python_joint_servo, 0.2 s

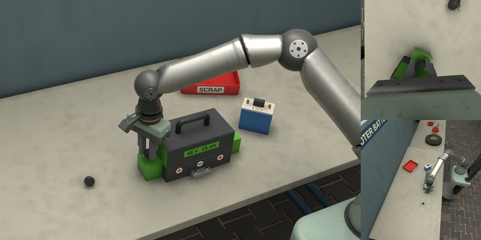R joints -20 52 47 77 -39 67 -48, 465 450 923, 0 0 -100, 88 48 0, 24. Torso joints 493. Camera -519 916 1918, 68 -39 -63, -45 -89 6
arm.servo_j([-0.352, 0.907, 0.814, 1.339, -0.673, 1.175, -0.843])
arm.gripper.move(0.024)
torso.move(0.493)

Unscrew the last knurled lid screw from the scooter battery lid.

arm.servo_j([-0.305, 0.939, 0.908, 1.355, -0.753, 1.202, -1.177])
arm.gripper.move(0.019)
